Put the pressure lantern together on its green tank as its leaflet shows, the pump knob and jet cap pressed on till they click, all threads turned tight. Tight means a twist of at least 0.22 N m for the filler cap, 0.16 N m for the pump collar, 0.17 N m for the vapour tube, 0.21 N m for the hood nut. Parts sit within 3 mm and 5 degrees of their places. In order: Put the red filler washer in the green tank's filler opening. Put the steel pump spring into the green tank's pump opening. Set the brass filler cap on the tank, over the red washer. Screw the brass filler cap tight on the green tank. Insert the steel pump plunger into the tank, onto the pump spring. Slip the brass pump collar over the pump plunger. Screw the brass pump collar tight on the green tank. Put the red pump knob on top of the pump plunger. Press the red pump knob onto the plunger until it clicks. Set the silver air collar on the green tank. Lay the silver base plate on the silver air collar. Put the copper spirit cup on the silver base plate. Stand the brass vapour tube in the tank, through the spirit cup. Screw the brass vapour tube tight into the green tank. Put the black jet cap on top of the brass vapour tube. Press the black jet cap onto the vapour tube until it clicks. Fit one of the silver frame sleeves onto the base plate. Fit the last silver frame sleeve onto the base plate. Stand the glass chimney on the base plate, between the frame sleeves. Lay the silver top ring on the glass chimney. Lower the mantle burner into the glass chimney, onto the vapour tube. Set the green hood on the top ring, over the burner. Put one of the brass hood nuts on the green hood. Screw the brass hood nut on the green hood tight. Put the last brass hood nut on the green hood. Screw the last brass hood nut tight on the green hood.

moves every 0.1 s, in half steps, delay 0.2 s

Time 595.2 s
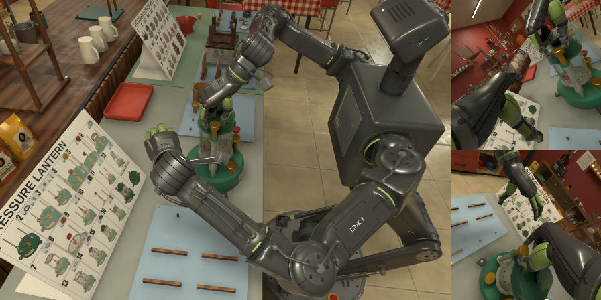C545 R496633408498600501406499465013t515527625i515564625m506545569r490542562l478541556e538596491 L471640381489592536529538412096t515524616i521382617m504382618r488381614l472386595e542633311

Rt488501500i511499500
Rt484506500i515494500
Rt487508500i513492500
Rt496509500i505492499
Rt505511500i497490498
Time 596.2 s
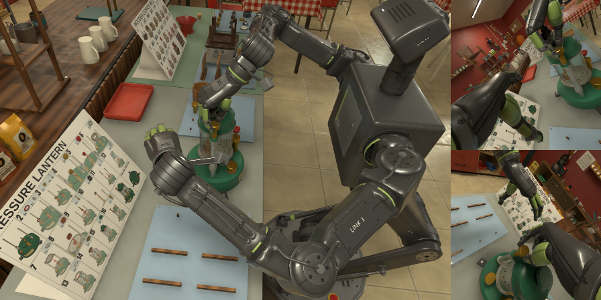C545 R496633408498600501406499465002t502535624i529557625m506545569r490542562l478541556e538596491 L471640381489592536529538412096t515524616i521382617m504382618r488381614l472386595e542633311

Rt511508498i493492496
Rt512509497i493491496
Rt512510497i494490496
Rt511512496i495489496
Rt510513496
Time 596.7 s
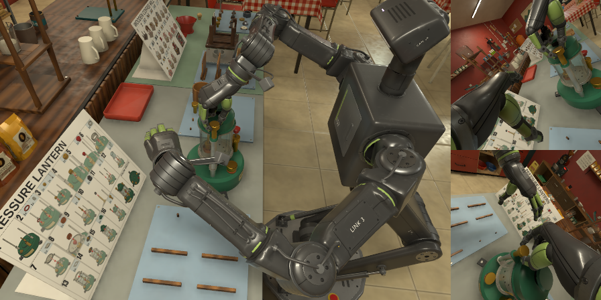C545 R496633408498600501406499465010t508529625i522562625m506545569r490542562l478541556e538596491 L471640381489592536529538412096t515524616i521382617m504382618r488381614l472386595e542633311

Rt504500500i497501500
Rt502497500i499504500
Rt501496500i499505500
Rt498497499i502503499
Rt491500500i509500500
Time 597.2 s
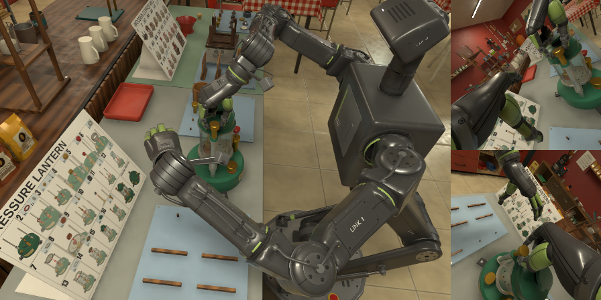C545 R496633408498600501406499465014t515526625i515565625m506545569r490542562l478541556e538596491 L471640381489592536529538412096t515524616i521382617m504382618r488381614l472386595e542633311

Rt485504500i514496500
Rt484508500i514493500
Rt491509500i507492500
Rt501510500i499490499
Rt509512499i494488497
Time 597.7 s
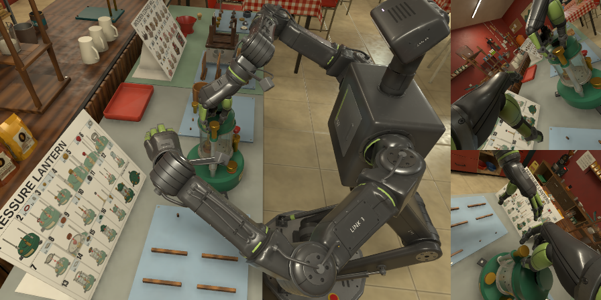C545 R496633408498600501406499465013t501526625i529565625m506545569r490542562l478541556e538596491 L471640381489592536529538412096t515524616i521382617m504382618r488381614l472386595e542633311

Rt510512498i493488496
Rt510506499i495492497
Rt510505499i494492497
Rt511505499i494492497
Rt511507498i493492496
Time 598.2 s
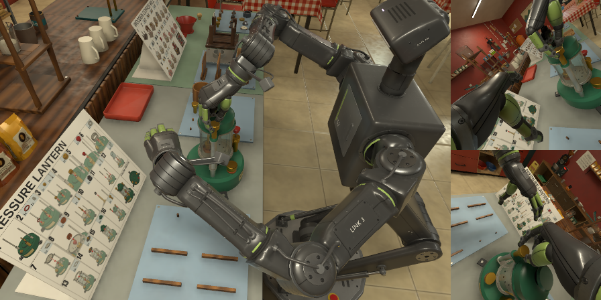C545 R496633408498600501406499465001t502535624i529557625m506545569r490542562l478541556e538596491 L471640381489592536529538412096t515524616i521382617m504382618r488381614l472386595e542633311

Rt512508497i494491496
Rt512510497i494491496
Rt512511496i495489496
Ri496489496
Rt508513496
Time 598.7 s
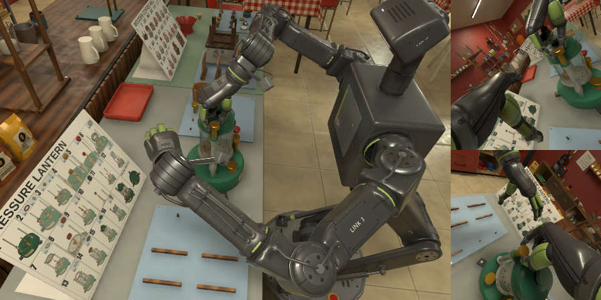C545 R496633408498600501406499465010t509529624i521562626m506545569r490542562l478541556e538596491 L471640381489592536529538412096t515524616i521382617m504382618r488381614l472386595e542633311

Rt503499500i498502500
Rt502496500i499505500
Rt500496500
Rt494498500i506502500
Rt487502500i512498500
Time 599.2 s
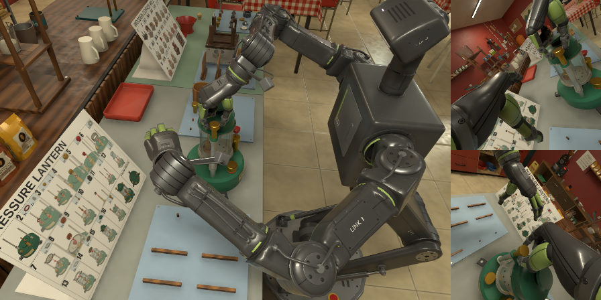C545 R496633408498600501406499465016t516525624i515566625m506545569r490542562l478541556e538596491 L471640381489592536529538412096t515524616i521382617m504382618r488381614l472386595e542633311

Rt484507500i515494500
Rt488509500i510492500
Rt497510500i503491499
Rt506511499i496489497
Rt510512498i493488496
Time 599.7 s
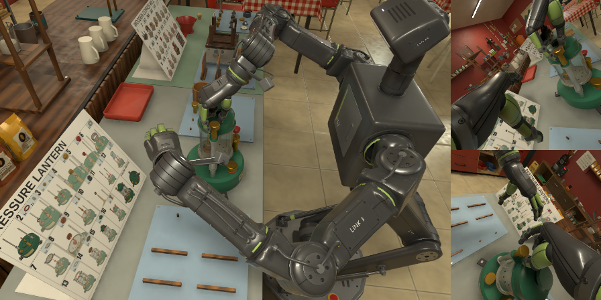C545 R496633408498600501406499465011t499529625i531563626m506545569r490542562l478541556e538596491 L471640381489593536529538412096t515524616i521382617m504382618r488381614l472386595e542633311

Rt510506499i494491497
Ri495492497
Rt510505499i494492497
Rt511506498i493492496
Rt512507498i493492496
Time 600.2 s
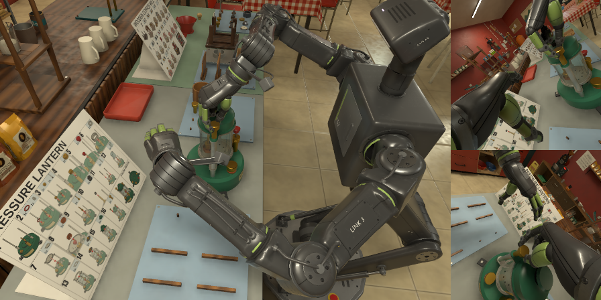C545 R496633408498600501406499465002t502535624i529558625m506545569r490542562l478541556e538596491 L471640381489592536529538412096t515524616i521382617m504382618r488381614l472386595e542633311

Rt512509497i493491496
Rt512511497i494490496
Rt511512496i495489496
Rt509513496
Rt504500499i499501500
